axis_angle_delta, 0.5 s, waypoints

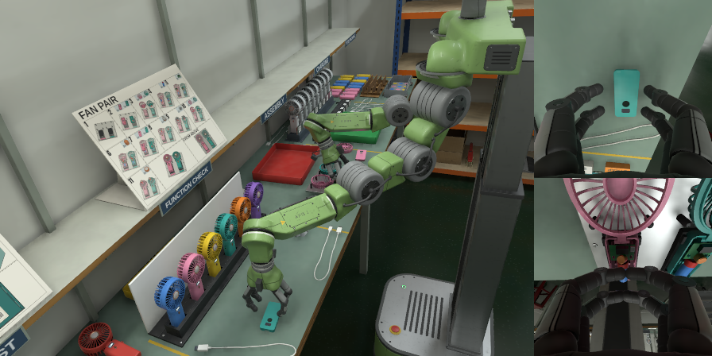R 410 -49 64, -44 1 -90, -2 -100 0, 0, tips 18 -3 129, 18 11 129, -18 6 131, -18 -6 131. L 443 629 45, 0 0 -100, -99 -11 0, 56, tips 18 36 146, 18 -36 147, -18 -36 147, -18 36 147. Base. Camera 54 1283 913, 40 -76 -51, -91 -41 -10

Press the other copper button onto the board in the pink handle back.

right position: 0.9 0.0 -0.1; rotation: -0.41 0.28 0.87 11.2; gripper: 1.2; thumb: 0.0 -1.2 0.2; index: 0.0 0.4 0.2; middle: 0.0 1.3 0.0; ring: 0.0 -1.2 -0.1
left position: 0.0 0.0 0.0; gripper: 5.6; thumb: 0.0 0.0 0.1; index: 0.0 0.0 0.0; middle: 0.0 0.0 0.0; ring: 0.0 0.0 0.0
base: 0.0 0.0 0.0
